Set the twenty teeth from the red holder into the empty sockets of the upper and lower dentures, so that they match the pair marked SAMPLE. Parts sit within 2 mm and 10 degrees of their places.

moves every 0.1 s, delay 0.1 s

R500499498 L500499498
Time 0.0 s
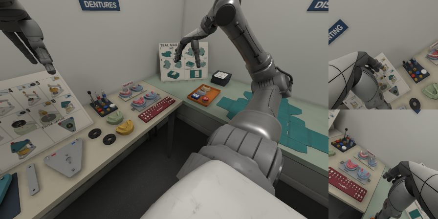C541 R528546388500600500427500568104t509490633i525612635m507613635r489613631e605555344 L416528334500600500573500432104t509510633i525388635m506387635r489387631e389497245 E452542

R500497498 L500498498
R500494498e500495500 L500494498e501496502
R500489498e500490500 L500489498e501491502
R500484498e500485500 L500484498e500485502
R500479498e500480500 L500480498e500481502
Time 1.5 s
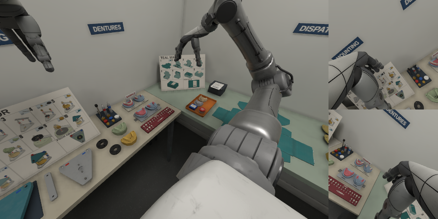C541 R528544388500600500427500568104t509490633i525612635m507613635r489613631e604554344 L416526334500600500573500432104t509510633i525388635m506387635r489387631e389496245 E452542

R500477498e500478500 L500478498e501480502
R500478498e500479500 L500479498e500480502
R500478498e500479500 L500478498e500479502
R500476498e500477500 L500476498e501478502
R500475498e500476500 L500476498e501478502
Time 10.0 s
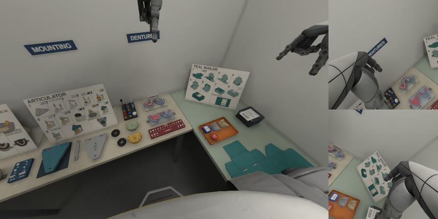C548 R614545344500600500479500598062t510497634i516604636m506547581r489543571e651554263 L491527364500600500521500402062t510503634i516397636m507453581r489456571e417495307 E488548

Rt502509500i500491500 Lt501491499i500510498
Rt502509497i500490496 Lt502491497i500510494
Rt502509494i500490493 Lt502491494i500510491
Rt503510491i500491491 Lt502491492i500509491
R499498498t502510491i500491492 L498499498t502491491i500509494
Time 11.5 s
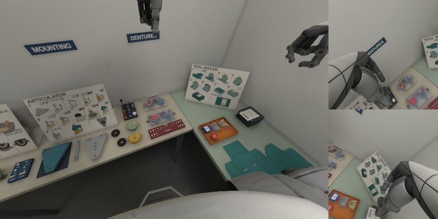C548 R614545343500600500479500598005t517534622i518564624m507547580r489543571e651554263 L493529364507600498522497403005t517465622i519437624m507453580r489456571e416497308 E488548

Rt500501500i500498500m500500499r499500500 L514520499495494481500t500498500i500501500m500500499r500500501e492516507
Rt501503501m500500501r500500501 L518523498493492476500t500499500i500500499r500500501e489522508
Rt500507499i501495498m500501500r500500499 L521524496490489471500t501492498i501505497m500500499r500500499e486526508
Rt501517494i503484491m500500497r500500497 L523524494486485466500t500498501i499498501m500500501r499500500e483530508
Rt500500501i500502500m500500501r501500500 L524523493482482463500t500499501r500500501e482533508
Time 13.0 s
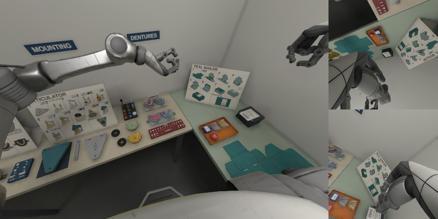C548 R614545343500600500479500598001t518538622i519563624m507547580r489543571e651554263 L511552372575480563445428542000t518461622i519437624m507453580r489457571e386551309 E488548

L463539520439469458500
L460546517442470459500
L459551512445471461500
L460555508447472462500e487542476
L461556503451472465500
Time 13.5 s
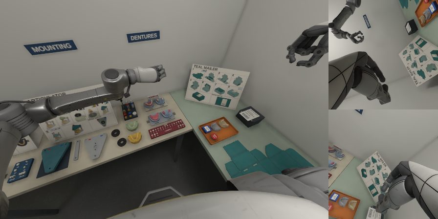C548 R614545343500600500479500598001t518538622i519563624m507547580r489543571e651554263 L490580382531533589407531521000t518461622i519437624m507453580r489457571e378573298 E488548

L464555499456473468500
L467553494461475471500e492530478
L471549491467476474500e493525480
L474544490472478478500e495519483
L478537490476482483500
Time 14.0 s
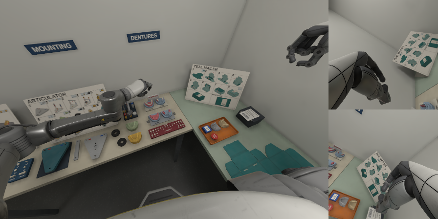C548 R614545343500600500479500598001t518538622i519563624m507547580r489543571e651554263 L473608379525574563440563450000t518461622i519437624m507453580r489457571e373587287 E488548

L482530491481485487500
L488521492487489491500e498509492
L493513494492493494500e499504496
L496505497
hold
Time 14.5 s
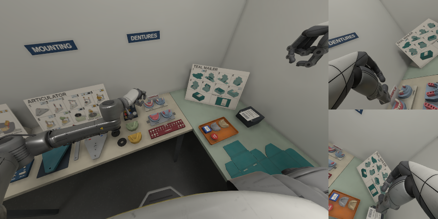C548 R614545344500600500479500598001t518538622i519563624m507547580r489543571e651554263 L468619376528582550460557428000t518461622i519437624m507453580r489457571e371591282 E488548

hold
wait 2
R499501500
R499505502500502501500
R499512506499503502500e499508504
R499518510498504502500e498511508
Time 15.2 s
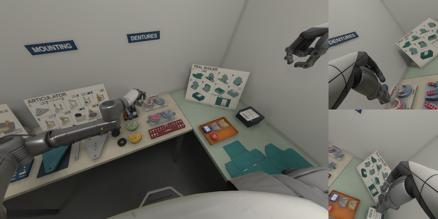C548 R614548345499600499482501598001t518538622i519563624m507547580r489543571e651556263 L468619376528582550460557428000t518461622i519437624m507453580r489457571e371591283 E488548

R498524514498505502500e497514510
R496530517498507503500e497518509
R493536519498507503500e496521510
R489541521498507503500e494524513
R483545523497507503500e492526517
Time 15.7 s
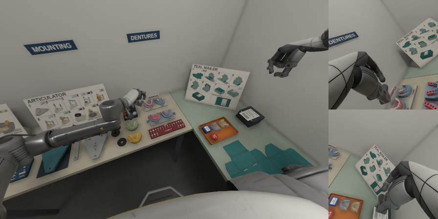C548 R611565355493600494493505600001t518538623i519563624m507547580r489543571e649565269 L468619376528582550460557428000t518461622i519437624m507453580r489457571e371591282 E488548

R476549525497506503500e490529520
R469552525498505503500e487530523
R461553524499504502500e484531525
R453553522499503502500e482530526
R445551519e479529528
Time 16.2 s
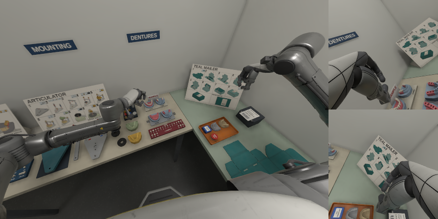C548 R594593368488599489501511599001t518538623i519563624m507547580r489543571e642580281 L468619376527582550460557428000t518461622i519437624m507453580r489457571e371590282 E488548

R438549516501499501500e476529530
R432545512502497501500e474527531
R428541507502495501500e473523531
R427536501503494501500e472520529
R426532496504493502500e471518528
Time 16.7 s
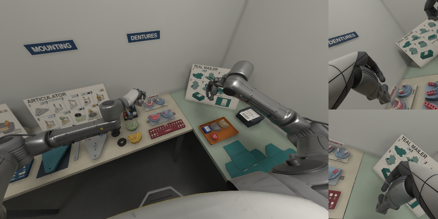C548 R560616375488599490495510599001t518538623i519563624m507547580r489543571e630592296 L468619376527582550460557428000t518461622i519437624m507453580r489457571e372590282 E488548

R428527491504492502500e472515527
R432523487504492502500e473512525
R437519484505492502500e474509523
R444515482505492502500e476507520
R451512482504492501500e478505518
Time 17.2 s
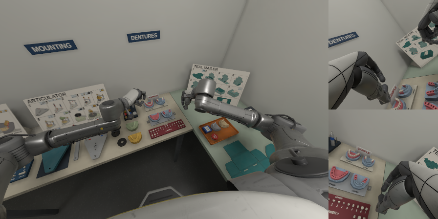C548 R526628369487599495481503598001t518538623i519563624m507547580r489543571e616597309 L468619376528582550460557428000t518461622i519437624m507453580r489457571e372590282 E488548

R459510483503492501500e481503515
R468508484502494502500e485502512
R477505487501496502500e489501509
R485502491501497501500e492501506
R493500495e496500503
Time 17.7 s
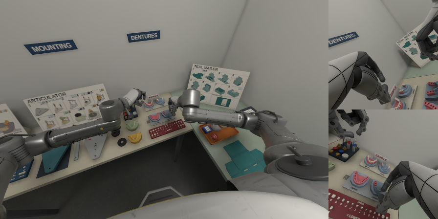C548 R510632363487599497471499596001t518538623i519563624m507547580r489543571e609598315 L468619376528582550460557428000t518461622i519437624m507453580r489457571e372590282 E488548

hold
R500499499
hold
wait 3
R501500500
hold
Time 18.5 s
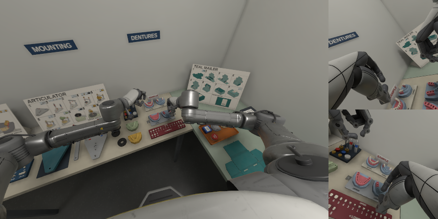C548 R510633362486599497471498596001t518538623i519563624m507547580r489543571e609598315 L468619376528582550460557428000t518461622i519437624m507453580r489457571e372590282 E488548

R501499499
hold
hold
R500511499 L500513499
R500524499 L500528499
R500538499 L500540499
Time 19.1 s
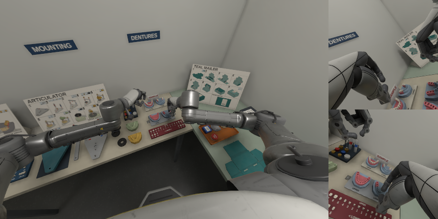C548 R510636363486599497471499596001t518538623i519563624m507547580r489543571e609601314 L468623376528582550460557428000t518461622i519437624m507453580r489457571e373595281 E488548

R500546499501499500500 L500541499
R500541499 L500528498e510522491
R500530498 Le505508497
R500519498
R500513499 L500499499
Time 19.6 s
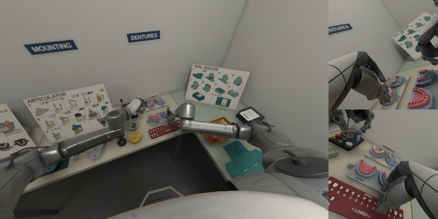C548 R510655362487599497470498595001t518538623i519563624m507547580r489543571e608610307 L468636376528582550460557428000t518461622i519437624m507453580r489457571e377605276 E488548

hold
R500501499
R500499499
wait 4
L501499500
hold
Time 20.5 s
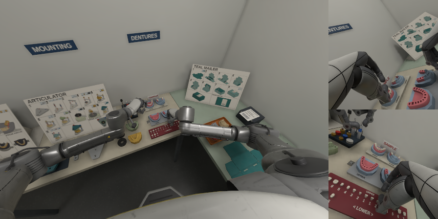C548 R510658363486599498470498595001t518538623i519563624m507547580r489543571e607611306 L468636376528582550460557428000t518461622i519437624m507453580r489457571e377605276 E488548

hold
hold
R494505496500499500500
R490511493e492506502
R492514494500499500500e493506500
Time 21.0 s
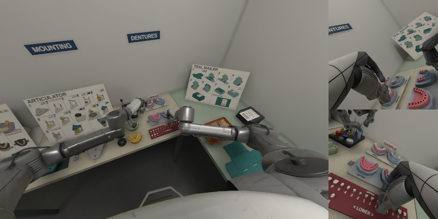C548 R508660362486599498469498595001t518538623i519563624m507547580r489543571e606612306 L468636376528582550460557428000t518461622i519437624m507453580r489457571e377605277 E488548

R497513498
R500511499
R501507498
hold
R500500499
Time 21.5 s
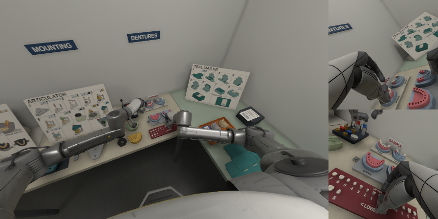C548 R507665361486599497469498595001t518538623i519563624m507547580r489543571e605614304 L468636376528582550460557428000t518461622i519437624m507453580r489457571e377605276 E488548

hold
hold
R500503499
R500507499
R500507499
R500504500
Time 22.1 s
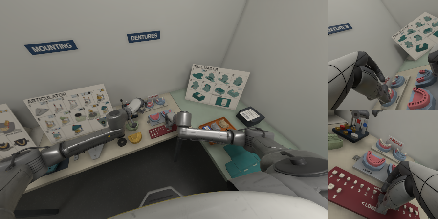C548 R507667361486599497469498595001t518538623i519563624m507547580r489543571e604615304 L469636376528582550460557428000t518461622i519437624m507453580r489457571e377605277 E488548

R500502500
R500501499
hold
Rt500502500i500498500
R500500499t501505500i501495500
Rt501505500
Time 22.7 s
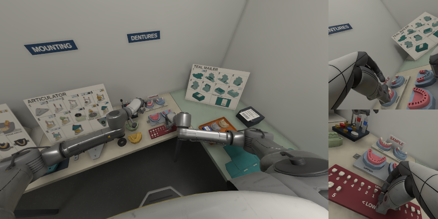C548 R507668361486599498469498595000t518539623i519562624m507547580r489543571e604615303 L468636376528582550460557428000t518461622i519437624m507453580r489457571e377605277 E488548

Rt501505500i500495500
Rt500502499i500498499
Rt500502498m500500498r500500498
Rm500500497r500500497
Rm500500496r500500497
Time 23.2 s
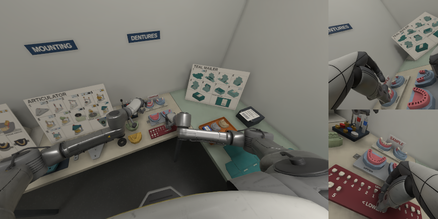C548 R507669361486599498469498595000t518542622i519559624m507547579r489543570e604616304 L468636376528582550460557428000t518461622i519437624m507453580r489457571e378605277 E488548

Rr500501497
hold
hold
R500499499
R500498499
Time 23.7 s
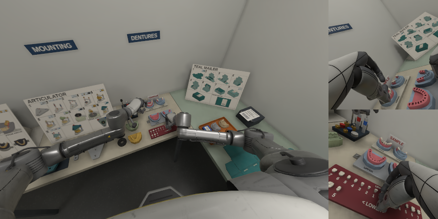C548 R507669361486599497469498595000t518542622i519559624m507547576r489544567e604616303 L469636376528582550460557428000t518461622i519437624m507453580r489457571e377605277 E488548

R500497499
R500496499
R500496499
R500496499
Rt500501500m500500499
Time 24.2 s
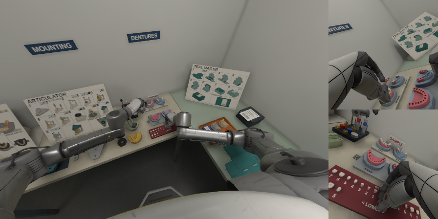C548 R507667361486599497469498595000t518543621i520559623m507547576r489544567e604615304 L468636376528582550460557428000t518461622i519437624m507453580r489457571e377605277 E488548

Rt500502500
hold
hold
R500500499
R500502499i500499500
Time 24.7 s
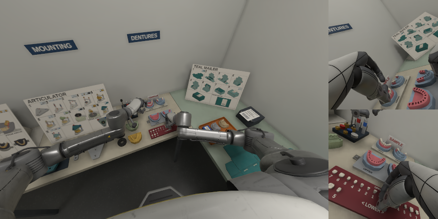C548 R507667361486599498469498595000t519544622i520558623m507547575r489544567e604615304 L468636376528582550460557428000t518461622i519437624m507453580r489457571e377605277 E488548

R500503499
R500503499
Rt500501500
Rt500500499i500501500
Rt500499500
R500501499i500502500
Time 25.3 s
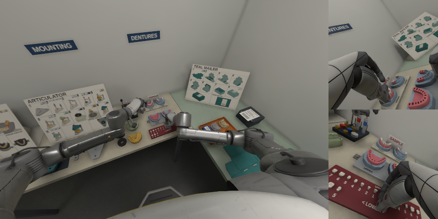C548 R507668361486599498469498595000t518543622i520559623m507547575r489544567e604615304 L468636376528582550460557428000t518461622i519437624m507453580r489457571e378605277 E488548

Rt500499500
Rt500498500i500503500
Rt500498500
Ri500501500
R500496499t500499500m500500502r500499502
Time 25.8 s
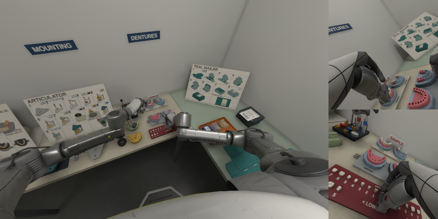C548 R507668361486599497469498595000t518540622i520562623m507547575r489544567e604616303 L469636376528582550460557428000t518461622i519437624m507453580r489457571e377605277 E488548

R500493499i499500500m500500504r500499503
R500494499m500500502r500499504
Rt500499500m500500502
Rm500500502
hold
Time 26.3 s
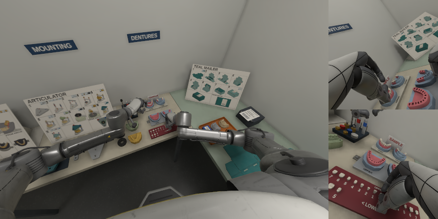C548 R507667361486599497469498595000t518539622i519563624m507547579r489543571e604615304 L468636376528582550460557428000t518461622i519437624m507453580r489457571e377605276 E488548

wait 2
R500500499
R500502499
R500503499
R500503499
R500502499
